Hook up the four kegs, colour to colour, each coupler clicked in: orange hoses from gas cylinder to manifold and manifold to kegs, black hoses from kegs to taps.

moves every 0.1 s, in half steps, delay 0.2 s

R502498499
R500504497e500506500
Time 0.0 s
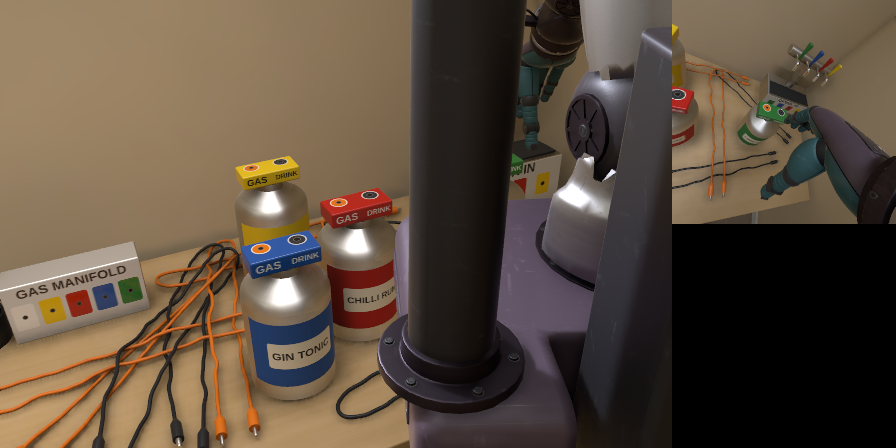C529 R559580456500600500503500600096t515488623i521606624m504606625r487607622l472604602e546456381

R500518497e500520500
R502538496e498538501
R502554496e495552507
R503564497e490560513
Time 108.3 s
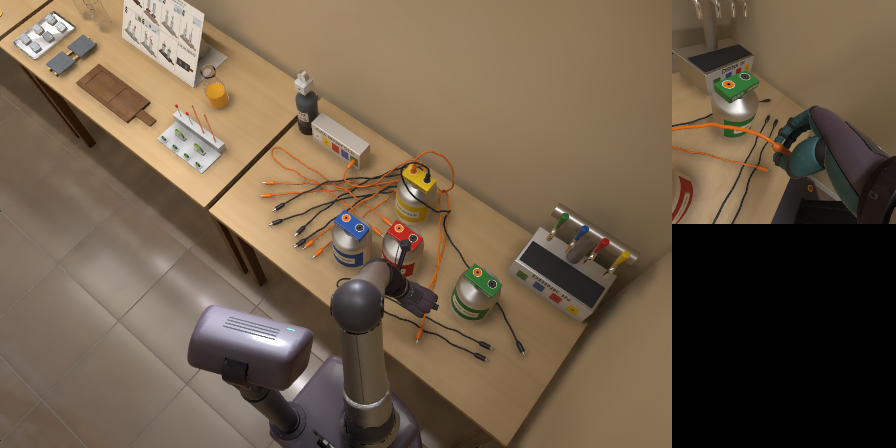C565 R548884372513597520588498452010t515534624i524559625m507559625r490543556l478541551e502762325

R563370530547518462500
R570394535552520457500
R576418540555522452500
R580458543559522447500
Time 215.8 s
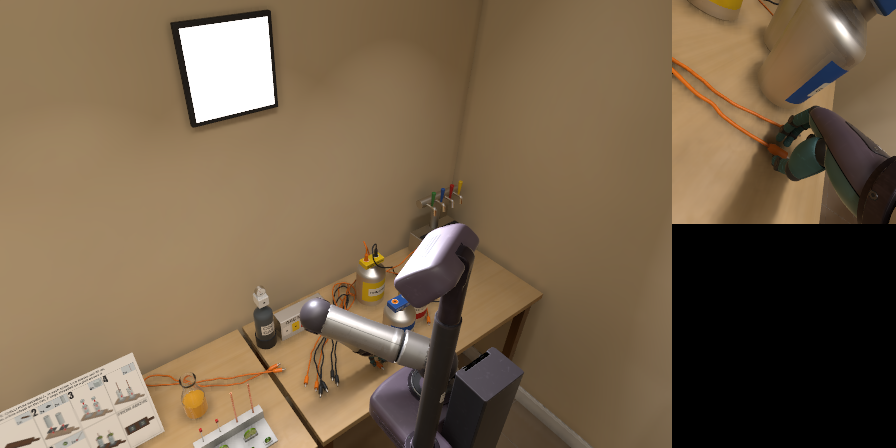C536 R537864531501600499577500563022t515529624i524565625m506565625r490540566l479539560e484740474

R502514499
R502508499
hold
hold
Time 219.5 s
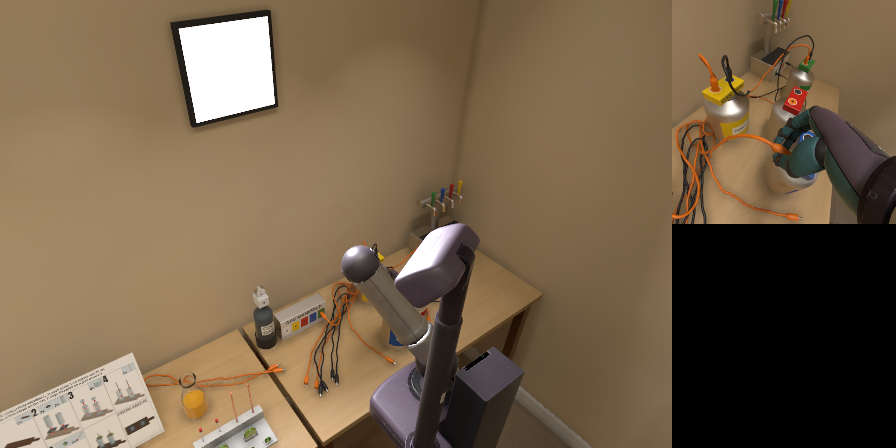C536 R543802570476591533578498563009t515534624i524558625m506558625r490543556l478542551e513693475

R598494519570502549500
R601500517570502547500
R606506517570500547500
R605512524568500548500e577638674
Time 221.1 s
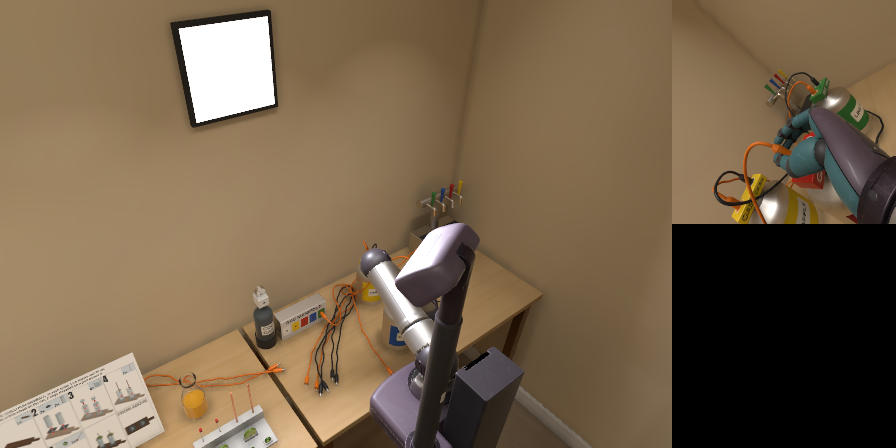C536 R574802596443504582582493557009t514534624i524557625m506558625r490543556l478542551e529736525

hold
R501498497501500502500
hold
Rt506529487i497486494
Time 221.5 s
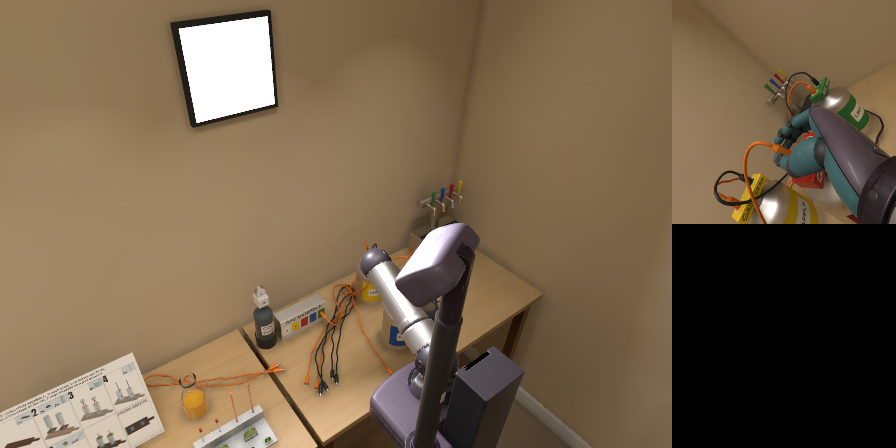C536 R574802596443504582582493557009t514534624i524557625m506558625r490543556l478542551e529736525

R501498497
hold
hold
hold
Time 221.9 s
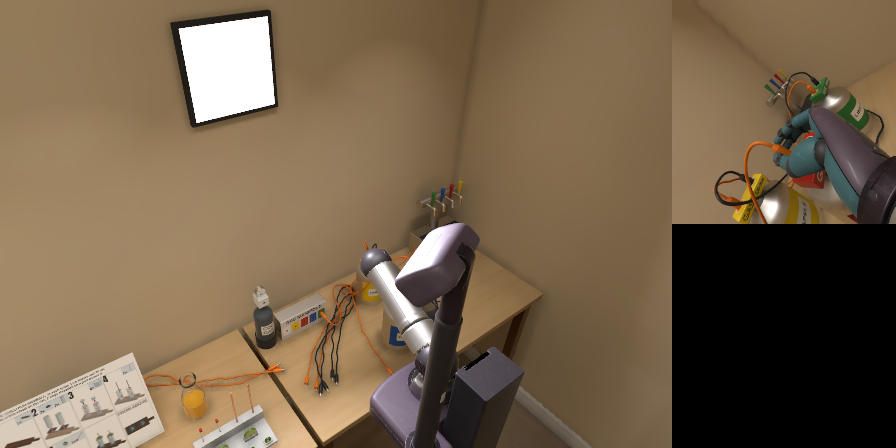C536 R574802596443503582582494557009t515534624i525557625m506558625r490543556l478542551e529736525

hold
hold
hold
hold
hold
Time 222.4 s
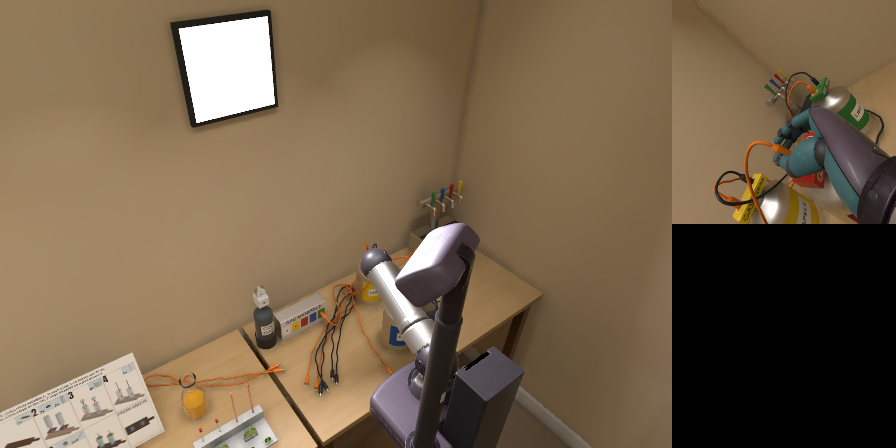C536 R574802596443503582582494557009t515534624i525557625m506558625r490543556l478542551e529736525

R501504497505500504500
R501508497507500510500
R501512497512500514500
R502514499513500516500
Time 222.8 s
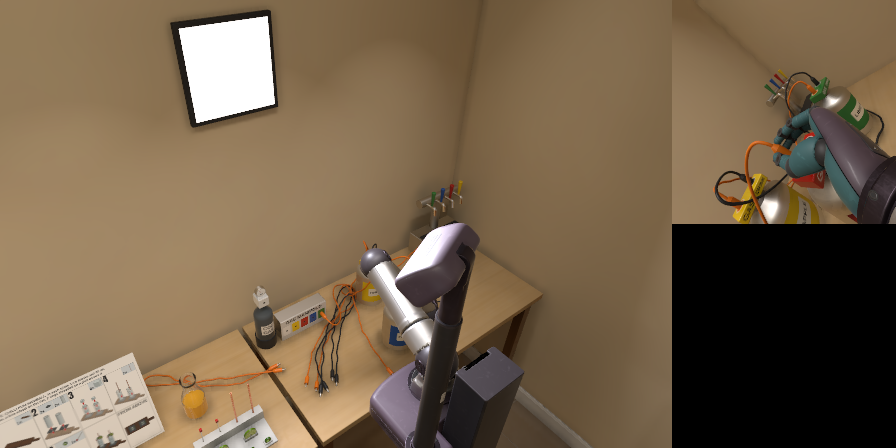C536 R574802596443502582582494557009t515534624i525557625m506558625r490543556l478542551e529737526

R501514497512500514500
R501512497509500509500
R501512497
R501514497
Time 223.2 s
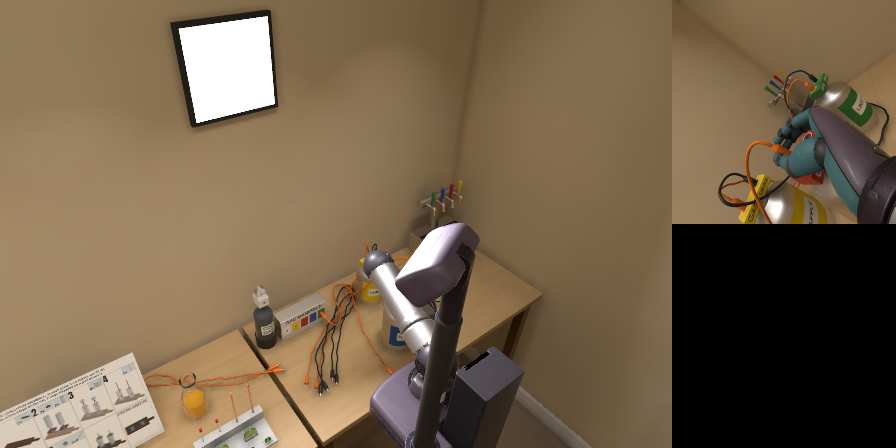C536 R574804596443493582582496557009t515534624i525557625m506558625r490543556l478542551e531740528

R502514499501500502500
R502514499
hold
R499508498
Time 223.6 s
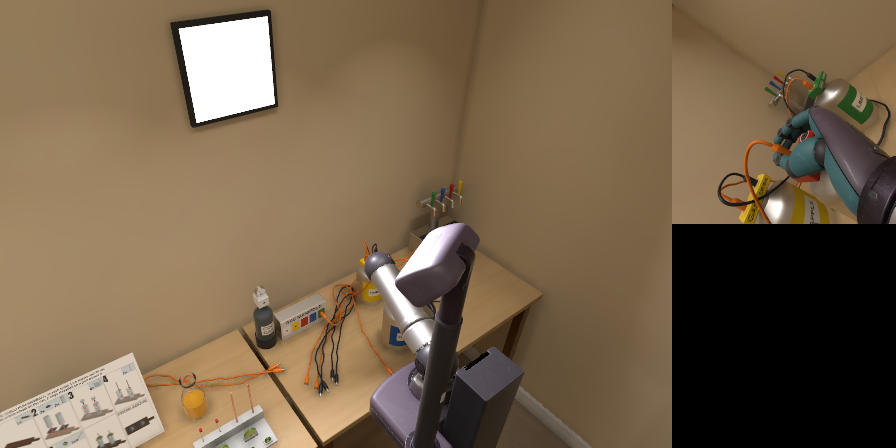C536 R574805596443490582582496557009t515534624i525557625m506558625r490543556l478542551e532742528

hold
hold
hold
R500506500t503530487i496487495m499485492
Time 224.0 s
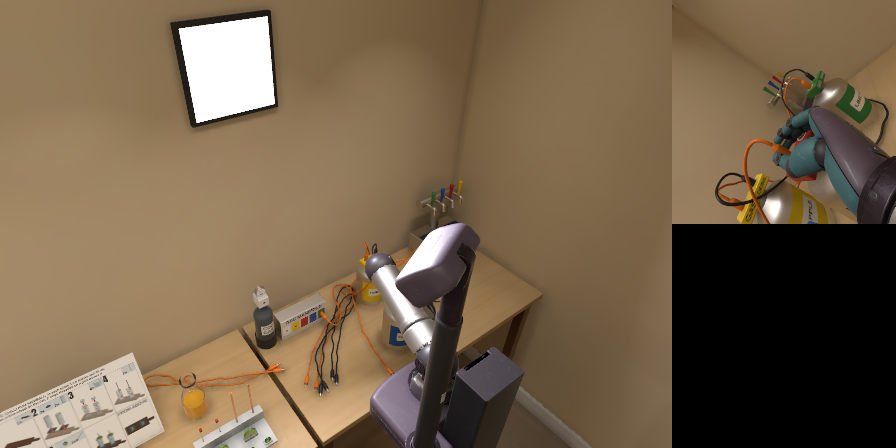C536 R574807595443490582582497557009t515534624i525558625m506558625r490543556l478542551e533743529

R500510500
R500514500
R500516500
R499518498
R497522499
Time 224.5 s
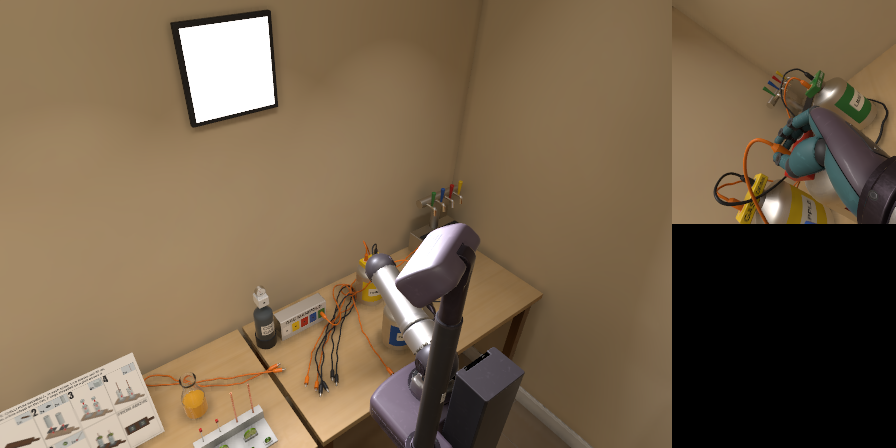C536 R574808595443490582582496557009t515534624i524559625m506558625r490543555l478542551e533744529

R497526499
R498528501
R498532501
hold
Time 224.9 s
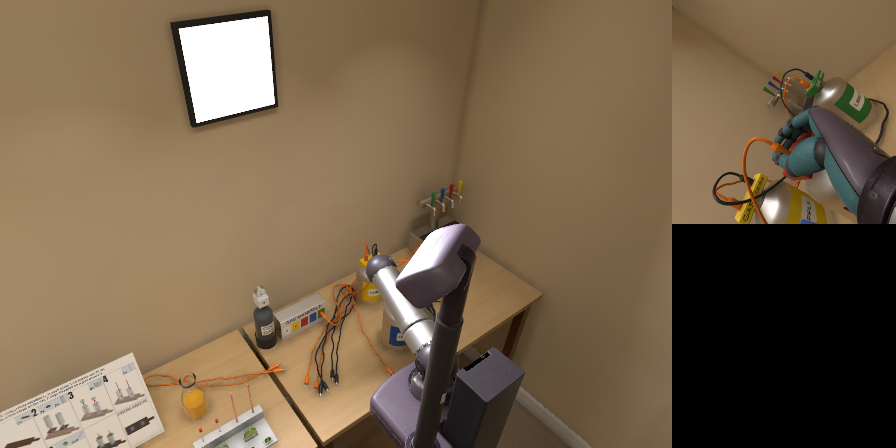C536 R574809595443489582582496557009t518535624i524560626m506558625r490543555l478542551e534746530

R498520501
hold
hold
R498510501t499520492i498490496m499490495
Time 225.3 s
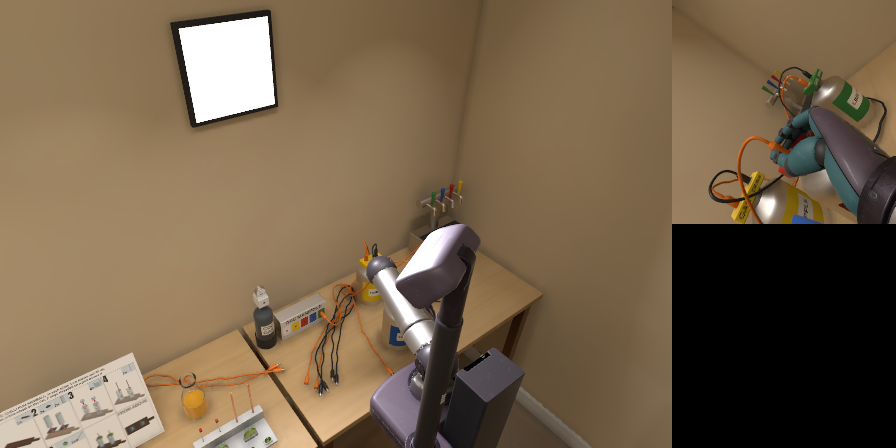C536 R574811595443489581582495557009t521535624i523559625m506558625r490543556l478542551e534747530

R498506501496500502500t499505499i500498499m500497499
R498502501t500498500i500502500m500501500
R498496501t500496500i500504500m500504500
R500490500t499494499i500506500m500506499r500499501l500500501
R502484499t496495500m499507500r500497504l500498504
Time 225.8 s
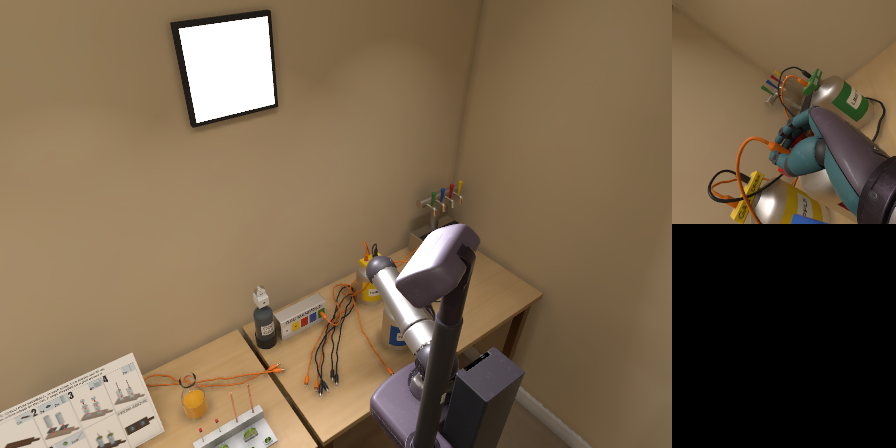C536 R574811595443490582582496557013t521532625i523561625m507560626r490543556l478542551e534747530

R513476482t495497500i500502500m499506500r500498508l500499503
R523462466502500504500m500502500r500498507l500499504
R525432458502504512500e501444488
R516400465500506522500t499500500m500499500r500500503l501498504e495404473
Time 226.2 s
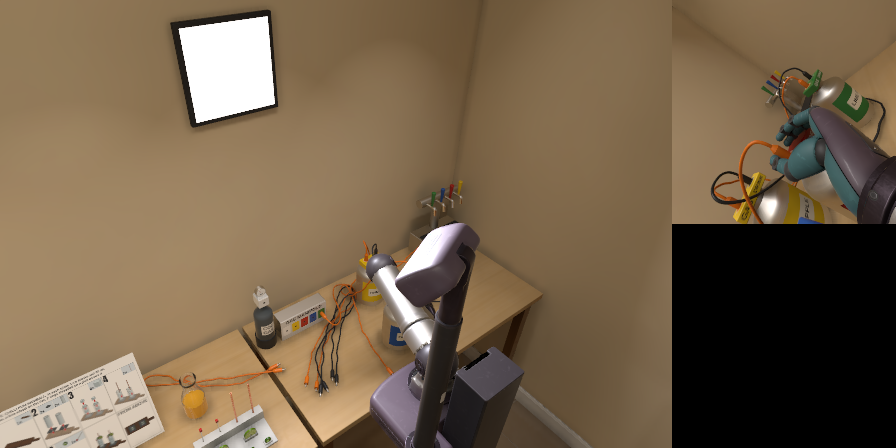C536 R575808594443490582582497557023t517528624i524566625m506566625r490540561l478541554e534745529

R489382488494508532500m500499500r500500502e485362449
R459382508485508541500l501499503e486336424
R431404522476506544500t499501500r500500501e485334406
R409432525467504544500e490348397
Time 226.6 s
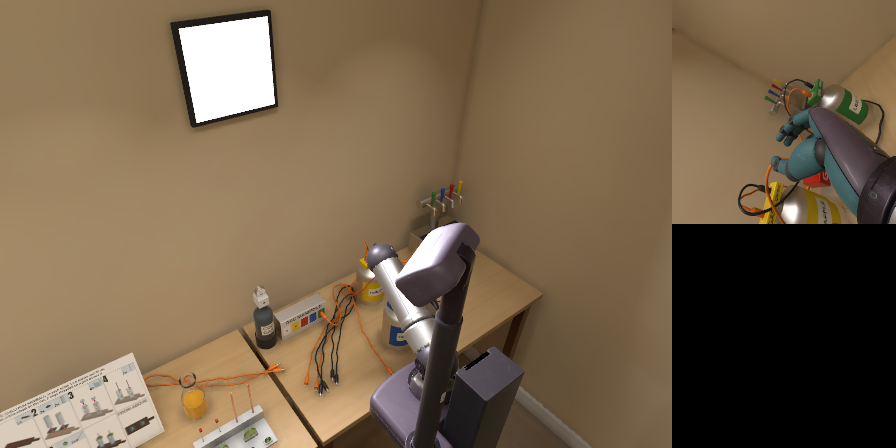C536 R576793590448484584584508554023t516528624i523565625m506566625r490540565l479539558e533732526

R391462520459500539500l500500501e492372398
R380486512455496535500e498394404
R373504503452492529500e502414413
R370518493449490524500e502430422
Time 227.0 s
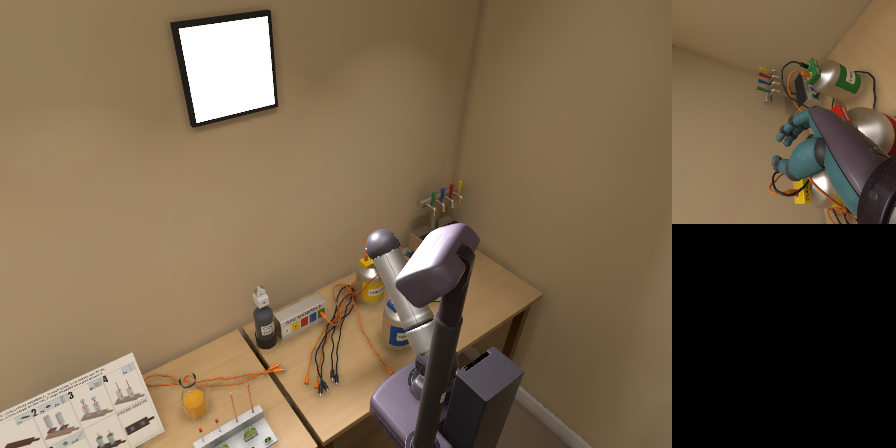C536 R562782595453488588580537548022t515529624i523565625m506566625r490540566l479539559e531707511

R371526481448488518500e503444431
R373532471447486511500e500454439
R373538460447486507500e496464444
R377542449445484503500e489474449
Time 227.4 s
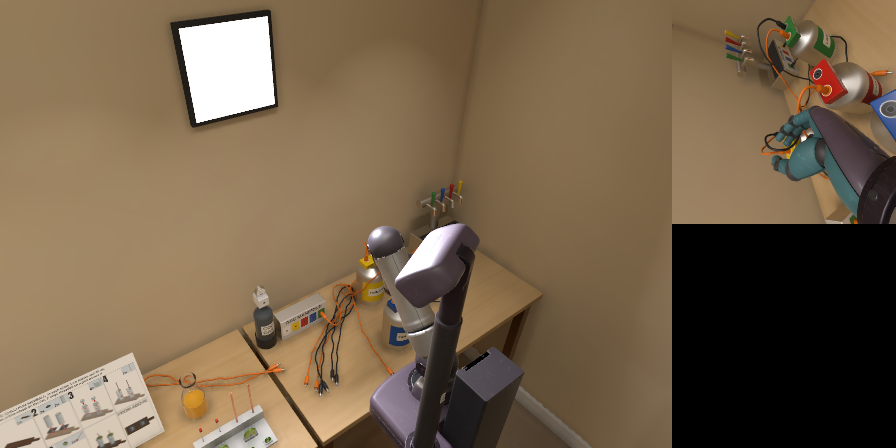C536 R538787593448508585570561537022t515529624i523565625m506566625r490540566l479539560e531692495

R380546438445484499500e482482453
R387546430447484494500
R394548422448484491500
R400550415450484485500
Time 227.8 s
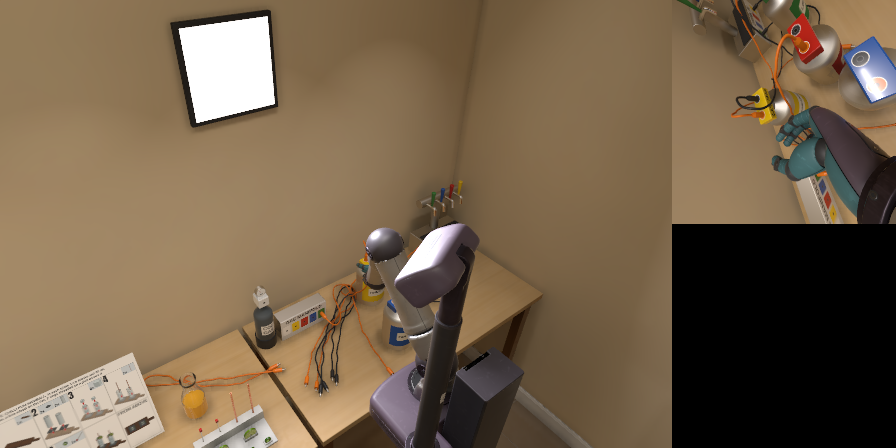C536 R518795584442532575567571522022t515529624i523565625m506566625r490540566l479539560e528689487

R407552408450484481500
R414552403451484478500
R424552397450486474500
R435554392453486470500e447524467
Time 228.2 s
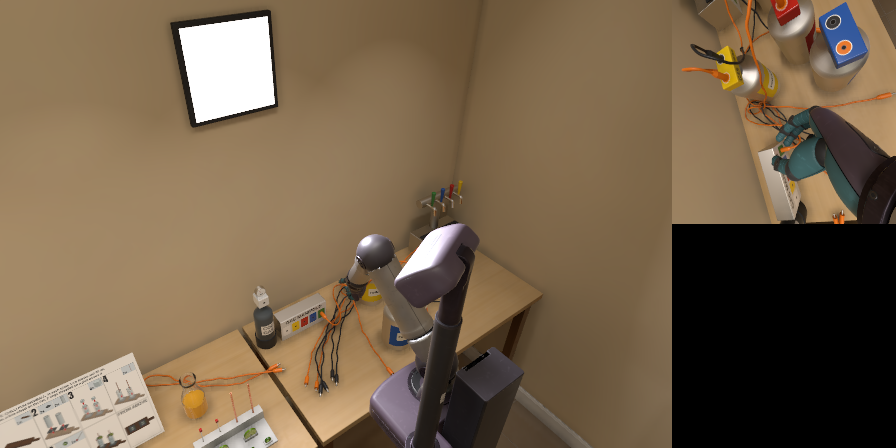C536 R502805569440556557572569509022t515529624i523565625m506566625r490540566l479539560e520690480

R445558389453486466500
R453560387456486462500
R464564386457486457500
R472568386460486453500
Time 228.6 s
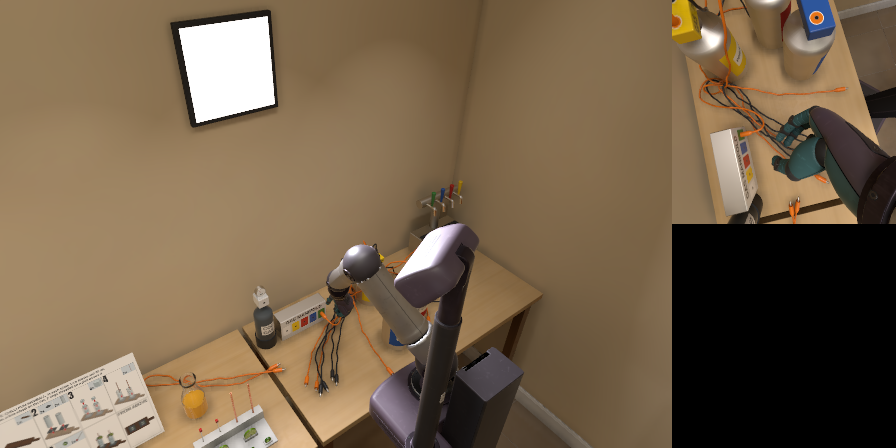C536 R492815551448578535583556498022t515529624i523565625m506566625r490540566l479539560e512694474

R486576390463486450500
R495584395464486449500
R506598402468488447500
R513610412473488448500
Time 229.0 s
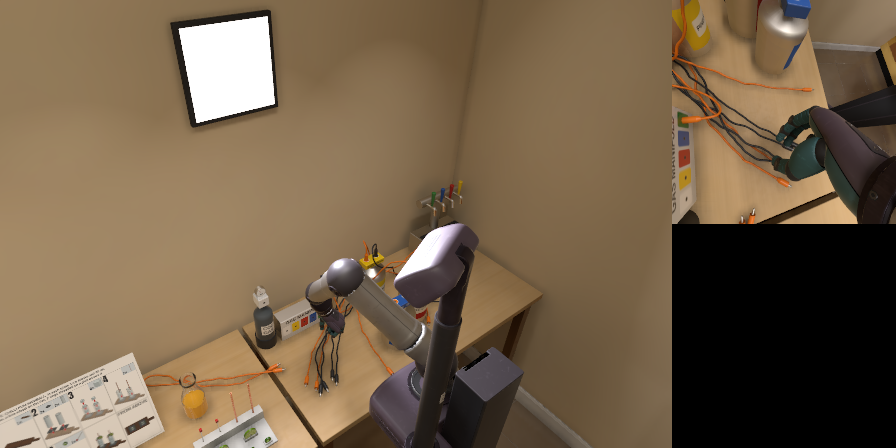C536 R489826534467593515594534495022t515529624i523565625m506566625r490540566l479539560e503701471

R521614431481490458500
R524608447486492469500
R524590467492496480500
R517570480
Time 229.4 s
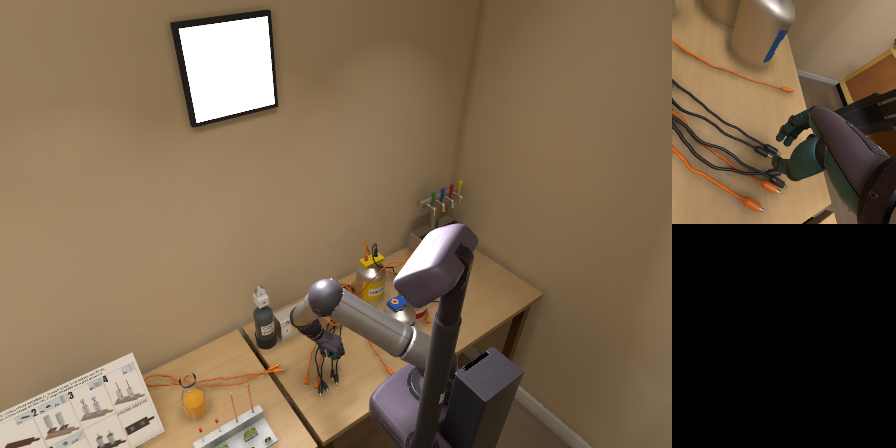C536 R491843520493600500600507498022t515529624i523565625m506566625r490540566l479539560e491717470

R511544490497500495500
hold
hold
hold
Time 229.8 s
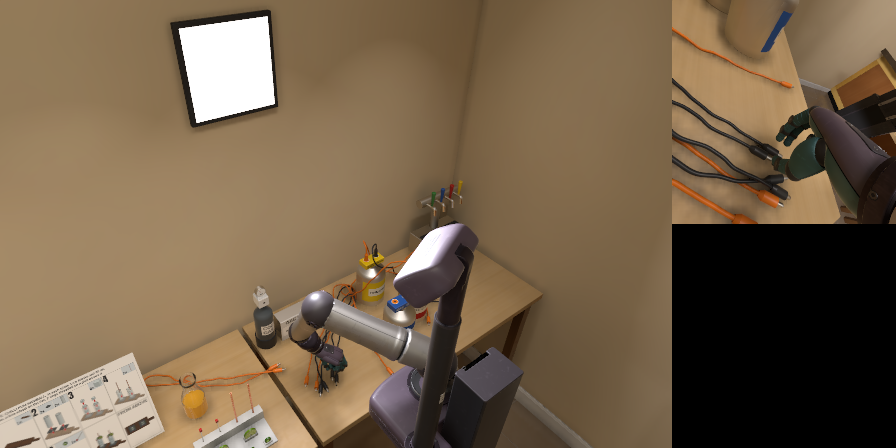C536 R494855516500600497600500499022t515529624i523565625m506566625r490540566l479539560e486729470

hold
hold
hold
R503498501
hold
R504498503
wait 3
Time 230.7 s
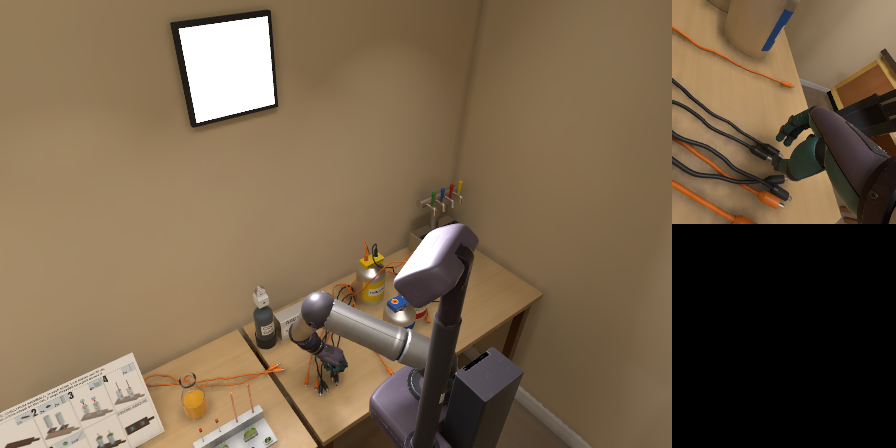C536 R494855517500600497600500499022t515529624i523565625m506566625r490540566l479539560e486730471

R512506496
R521514496503498501500
R529524494
R529528496
R525530496
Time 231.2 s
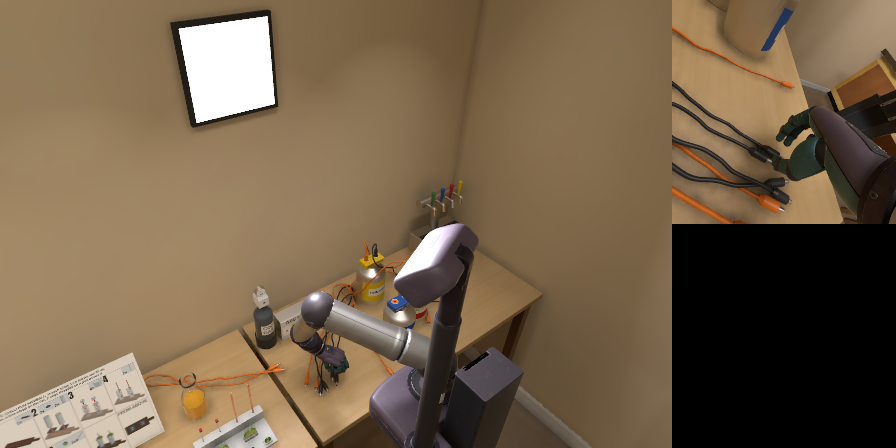C536 R496856516500600497600500500022t515529624i523565625m506566625r490540566l479539560e485730471

R519532497502500499500
R512532498
R506532499
R504528498
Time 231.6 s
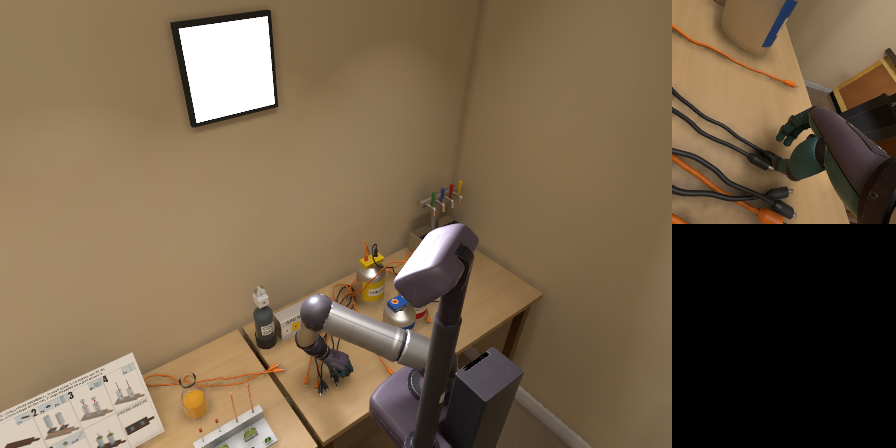C536 R499862516500600498600500500022t515529624i523565625m506566625r490540566l479539560e485733471

R502526499
R502522499t500499500
R504522498
Rt501501500
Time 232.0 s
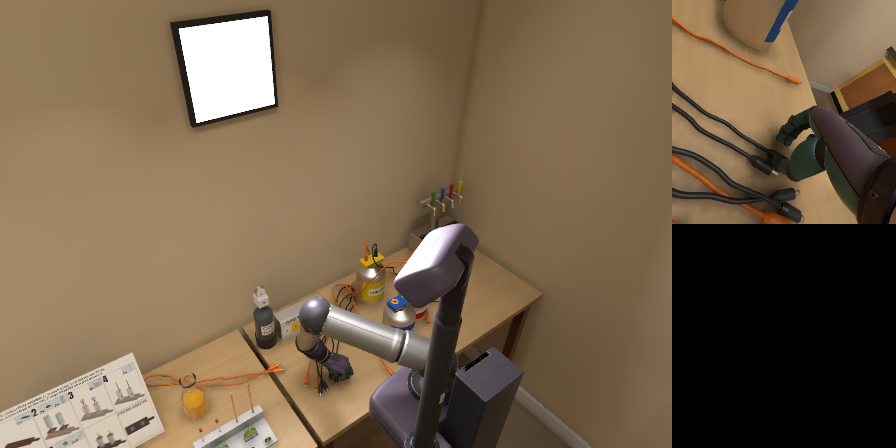C536 R499865516500600499600500500023t514528624i523565625m506566625r490540566l479539560e484737472

hold
hold
R502504499t501504500i500495500m500495500
R502502499
hold
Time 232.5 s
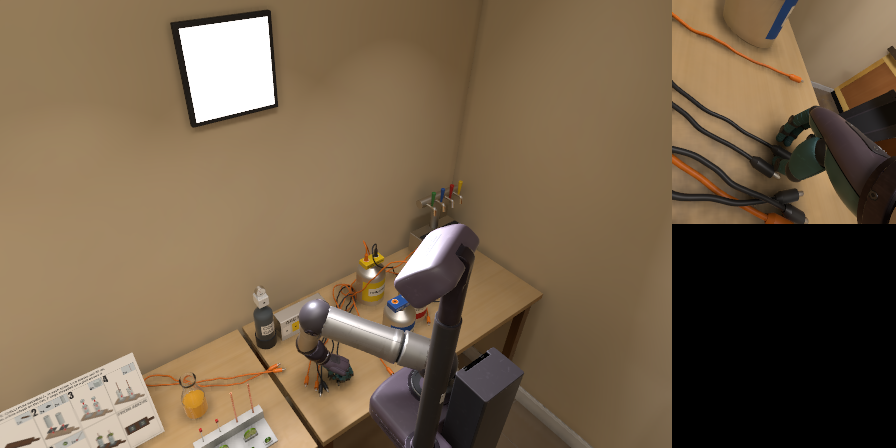C536 R499867516500600499600500500022t514528624i523565625m506566625r490540566l479539560e483739472

R502502499t501505500i500494500m500495500
Rt501505500i500495500m500495500
Ri500495500m500495500
Rt501501500i500494500m500501500
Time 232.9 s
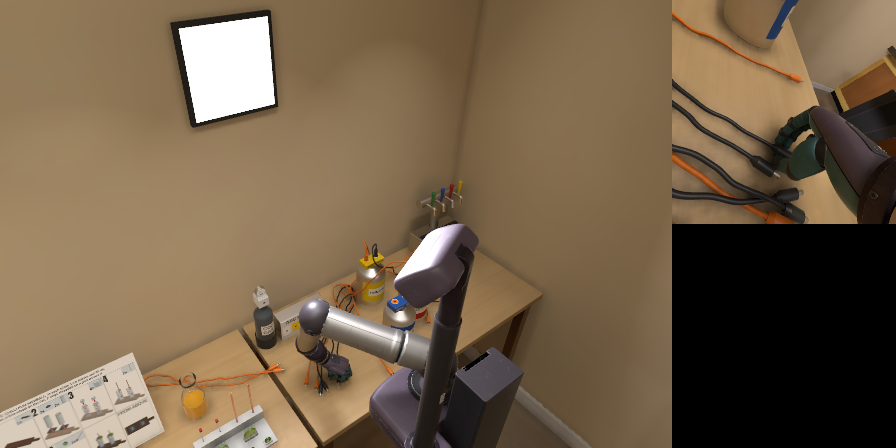C536 R499867516500600499600500500015t514530624i523560625m506560625r490540566l479539560e483739472

Rt502512497i499495498m500495498r500500499l500500499
Rt503524492i498491496m499490495r500500497l501500497
Rt504533486i497487493m499486493
Rr500500497
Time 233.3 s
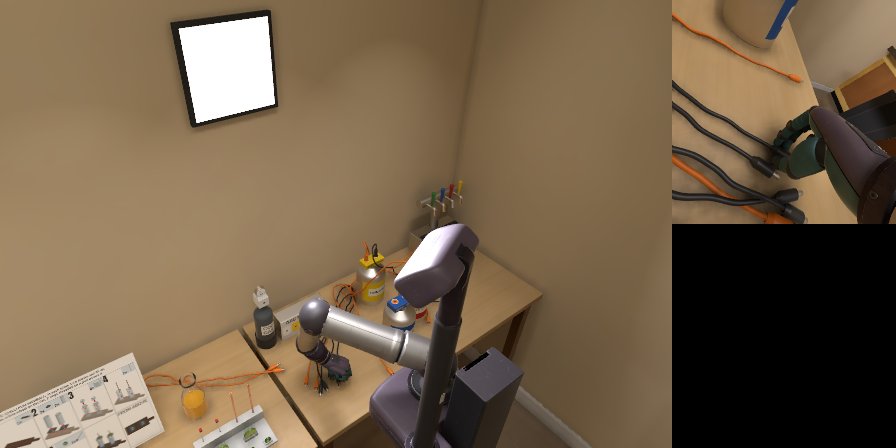C536 R499867516500600499600500500013t514529625i524556626m506558625r490540566l479539559e483738472

Rt504531487i497485494m499487493r500500497l501500497
Rm499486493
Rr500500497
R504486500r500500497l500500498
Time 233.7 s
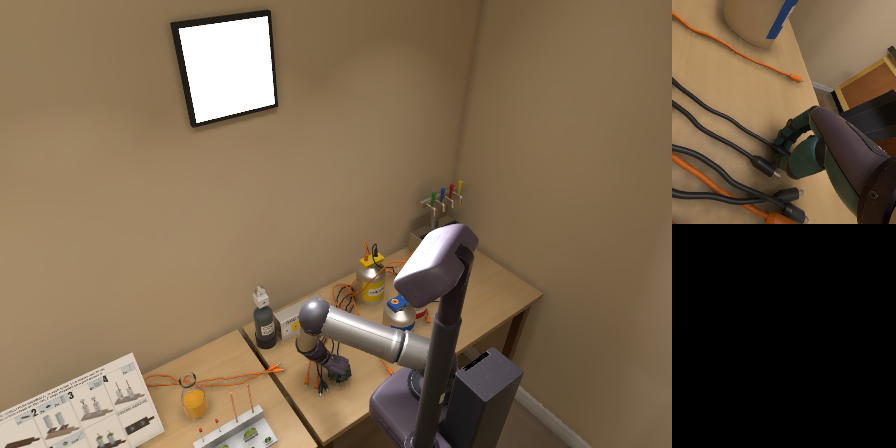C536 R499867516500600499600500500010t514532624i524557625m506557625r490540562l479539556e483739472

R504462500
R506426503e518436495
R509390509r500501498l500501499
R516364521
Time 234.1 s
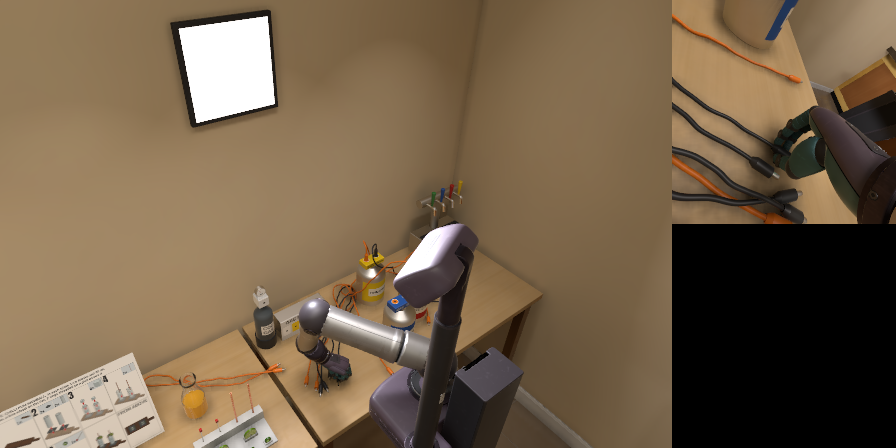C536 R500864516501600499600499500010t514532624i524557626m506557625r491540559l479539553e484735471

R524352533
R534350548r499501499l500501499
R545354560
R556362573
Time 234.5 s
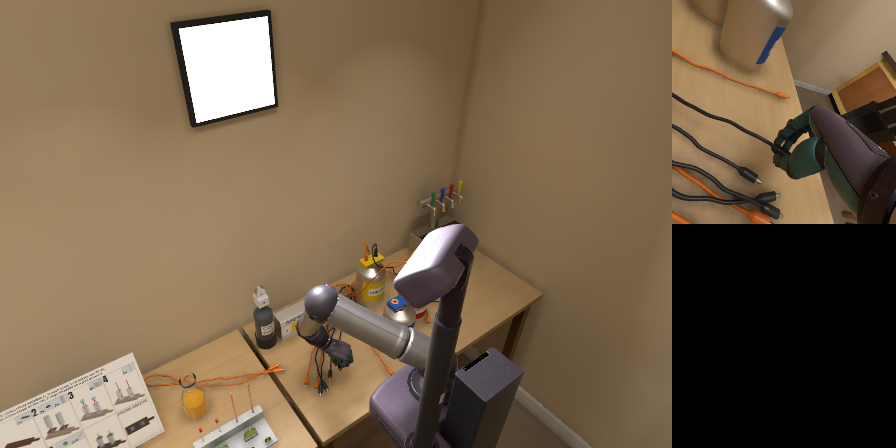C536 R502843520500600499600500500010t514532624i524557626m506557625r491540557l479540552e491717470

R563370582r500502499l500501499
R572378591
R575384596
R581392600
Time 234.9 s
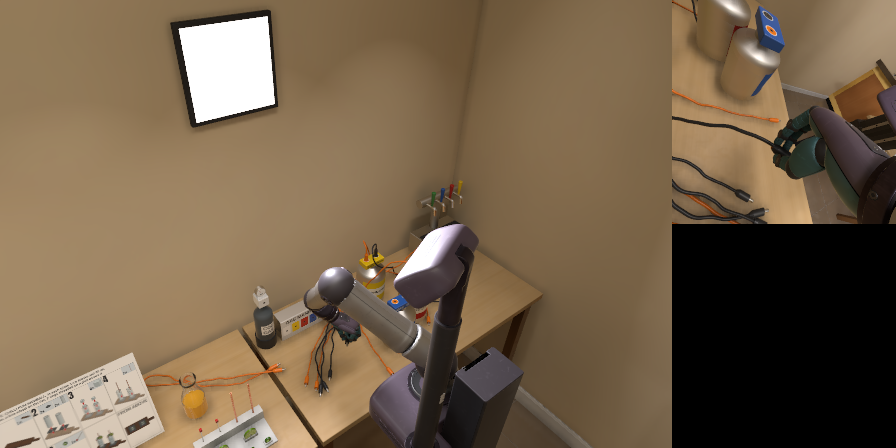C536 R509823530500600498600500500010t514532624i524557626m506557625r490541556l478541551e499706471

R584396601
R591402602507496501500
R594410600521488501500
R600418593535480502500
